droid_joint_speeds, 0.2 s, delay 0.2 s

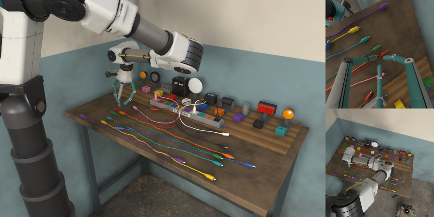R joints 42 49 -72 113 54 -68 61, 511 -140 56, 15 25 -96, 99 -2 15, 25, tips 0 -19 199, 16 10 199, -16 10 200. Torso joints 497. Base. Camera -589 -516 608, 88 13 -46, 14 -99 -1

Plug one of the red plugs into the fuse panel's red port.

[-0.03, -0.12, -0.01, -0.16, -0.04, 0.12, -0.04, 0.89, 0.000, 0.015, -0.002, -0.015, -0.008, -0.004, 0.020, -0.013, -0.005, 0.000, 0.000, 0.000, 0.00]
